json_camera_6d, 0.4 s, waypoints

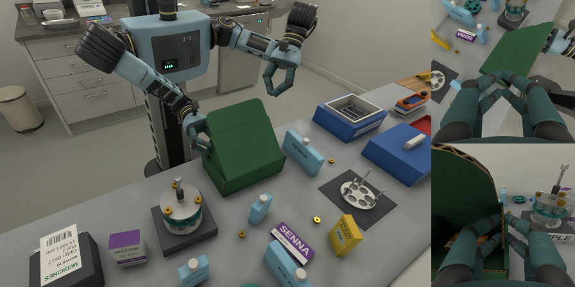R -16 11 697, 48 74 -47, -87 33 -37, 0, tips 19 -7 130, 19 7 130, -19 7 130, -19 -6 130. L 177 -161 696, -32 92 21, -85 -38 37, 0, tips 18 5 132, 19 -7 132, -19 -8 131, -19 5 131. Base. Camera 1430, 3 -73 -68
{"right": {"position": [-0.016, 0.011, 0.697], "rotation": [0.115, -0.586, -0.802, -0.869, 0.332, -0.367], "gripper": 0.000, "thumb": [0.019, -0.007, 0.130], "index": [0.019, 0.007, 0.130], "middle": [-0.019, 0.007, 0.130], "ring": [-0.019, -0.006, 0.130]}, "left": {"position": [0.177, -0.161, 0.696], "rotation": [-0.420, 0.063, -0.905, -0.850, -0.376, 0.369], "gripper": 0.000, "thumb": [0.018, 0.005, 0.132], "index": [0.019, -0.007, 0.132], "middle": [-0.019, -0.008, 0.131], "ring": [-0.019, 0.005, 0.131]}, "base": [0.000, 0.000, 0.000]}

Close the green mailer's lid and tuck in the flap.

{"right": {"position": [-0.016, 0.013, 0.696], "rotation": [0.120, -0.584, -0.803, -0.871, 0.326, -0.368], "gripper": 0.000, "thumb": [0.019, 0.007, 0.123], "index": [0.019, -0.016, 0.117], "middle": [-0.019, -0.016, 0.118], "ring": [-0.019, 0.015, 0.118]}, "left": {"position": [0.098, -0.127, 0.671], "rotation": [-0.639, -0.064, -0.766, -0.620, -0.547, 0.563], "gripper": 0.000, "thumb": [0.018, 0.001, 0.130], "index": [0.019, 0.000, 0.129], "middle": [-0.019, -0.003, 0.129], "ring": [-0.019, 0.000, 0.129]}, "base": [0.000, 0.000, 0.000]}
